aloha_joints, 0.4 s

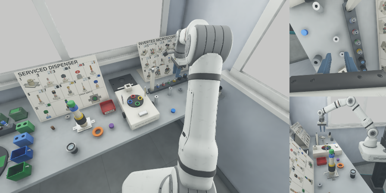R joints 12 35 79 0 66 -110, 658 -130 1027, -1 0 -100, 99 13 -1, 33. Torso joints 493. Base. Camera 4 141 1525, 69 -8 -72, -11 -99 0
[0.214, 0.614, 1.380, 0.001, 1.159, -1.913, 0.30, 0.493, 0.000, 0.000, 0.000]

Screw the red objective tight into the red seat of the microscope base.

[0.127, 0.830, 1.147, 0.005, 1.167, -2.203, 0.30, 0.493, 0.000, 0.000, 0.000]
